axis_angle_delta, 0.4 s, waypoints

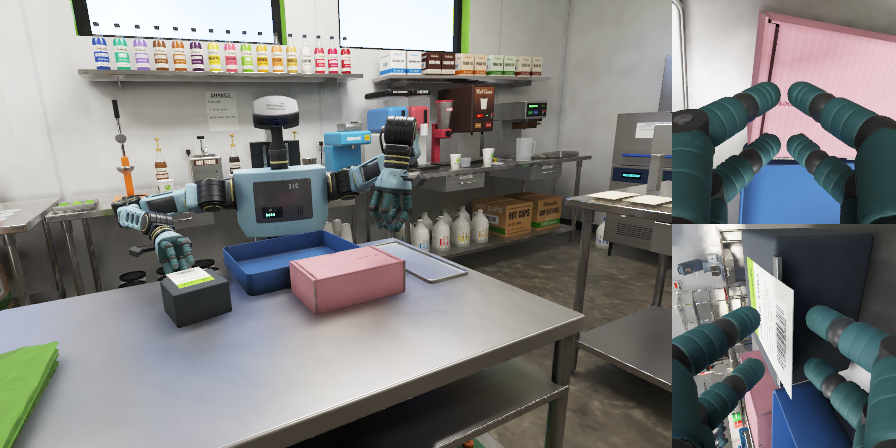R 501 -286 78, 86 38 -34, -31 -14 -94, 26, tips 19 -21 131, 19 21 131, -19 21 131, -19 -21 131. L 583 206 160, 6 -16 -98, 38 -91 18, 3, tips 19 10 131, 19 -10 131, -19 -10 131, -19 10 131. Base. Camera 1450 -117 390, -95 21 -24, 23 97 -5

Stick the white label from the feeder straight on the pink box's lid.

right position: 0.0 0.0 0.0; gripper: 1.1; thumb: 0.0 0.9 0.0; index: 0.0 -0.7 0.0; middle: 0.0 -0.8 0.0; ring: 0.0 0.6 0.0
left position: 0.0 0.0 0.0; gripper: 0.4; thumb: 0.0 0.0 0.0; index: 0.0 0.0 0.1; middle: 0.0 0.0 0.0; ring: 0.0 0.1 0.1
base: 0.0 0.0 0.0
